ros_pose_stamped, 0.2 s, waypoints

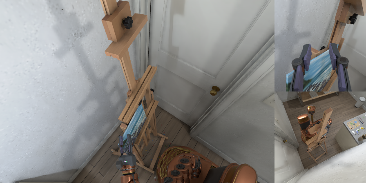R 487 228 1217, 71 -70 9, -68 -64 37, 35. Camera 300 332 2033, 32 -38 -87, -80 -60 -3
pose: {position: {x: 0.4871, y: 0.2279, z: 1.2172}, orientation: {x: 0.662, y: -0.134, z: 0.617, w: 0.404}}
gripper: {position: 0.0350}

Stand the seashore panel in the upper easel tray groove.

pose: {position: {x: 0.4991, y: 0.2632, z: 1.2227}, orientation: {x: 0.581, y: -0.167, z: 0.639, w: 0.476}}
